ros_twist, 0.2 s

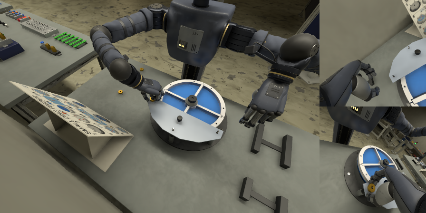R 458 -14 132, -1 0 -100, -70 71 1, 24, tips 15 27 124, 24 66 126, 6 67 125, -10 40 66, -21 39 60. L 440 350 242, 0 0 -100, -100 0 0, 31, tips 15 -24 124, 24 -70 126, 6 -70 125, -10 -40 66, -22 -39 59. Base. Camera 815 230 641, -52 -30 -80, -51 86 1

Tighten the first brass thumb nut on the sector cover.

right_twist: {linear: {x: 0.002, y: 0.004, z: -0.002}, angular: {x: 0.01, y: -0.01, z: 0.74}}
right_gripper: {position: 0.006}
right_thumb: {thumb_x: 0.005, thumb_y: -0.008, thumb_z: -0.005}
right_index: {index_x: -0.004, index_y: 0.018, index_z: -0.004}
right_middle: {middle_x: 0.000, middle_y: 0.022, middle_z: -0.004}
right_ring: {ring_x: 0.000, ring_y: 0.000, ring_z: 0.000}
right_little: {little_x: 0.000, little_y: 0.000, little_z: 0.000}
left_twist: {linear: {x: 0.000, y: 0.000, z: 0.000}, angular: {x: 0.00, y: 0.00, z: 0.00}}
left_gripper: {position: 0.031}
left_thumb: {thumb_x: 0.000, thumb_y: 0.000, thumb_z: 0.000}
left_index: {index_x: 0.000, index_y: 0.000, index_z: 0.000}
left_middle: {middle_x: 0.000, middle_y: 0.000, middle_z: 0.000}
left_ring: {ring_x: 0.000, ring_y: 0.000, ring_z: 0.000}
left_little: {little_x: 0.000, little_y: 0.000, little_z: 0.000}
cmd_vel: {linear: {x: 0.000, y: 0.000}, angular: {z: 0.00}}
